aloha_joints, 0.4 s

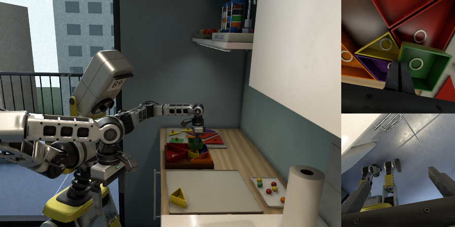R joints -9 130 29 125 -48 80 -136, 309 -260 234, 0 1 -100, 0 -100 -1, 110. L joints 107 100 -103 86 -98 94 12, 285 617 85, -2 7 -100, -45 89 8, 3. Torso joints 421. Base. Camera 736 -854 697, -37 89 -27, 92 39 2
[1.875, 1.750, -1.801, 1.503, -1.702, 1.644, 0.216, 0.02, -0.151, 2.267, 0.504, 2.175, -0.845, 1.402, -2.366, 1.00, 0.421, 0.000, 0.000, 0.000]

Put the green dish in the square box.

[1.835, 1.749, -1.875, 1.482, -1.672, 1.539, 0.206, 0.13, -0.163, 2.287, 0.519, 2.162, -0.831, 1.402, -2.365, 1.00, 0.419, 0.000, 0.000, 0.000]
